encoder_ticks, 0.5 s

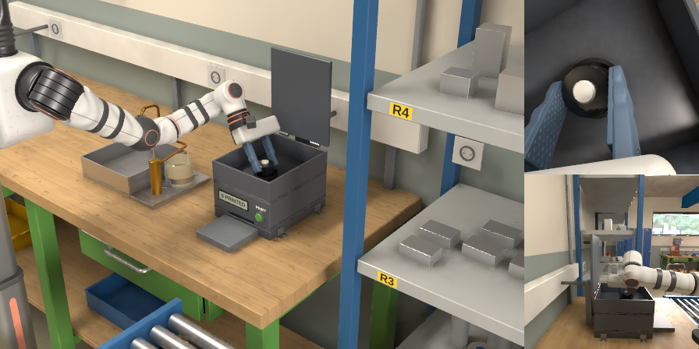R joints 46 4 52 -32 -101 -89, 513 -366 151, -10 -56 -82, -98 18 0, 46. Torso joints 883. Camera -759 -1501 1018, 66 59 -46, 66 -75 -1
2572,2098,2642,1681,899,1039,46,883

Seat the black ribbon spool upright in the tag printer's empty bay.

2568,2099,2644,1682,901,1040,62,883
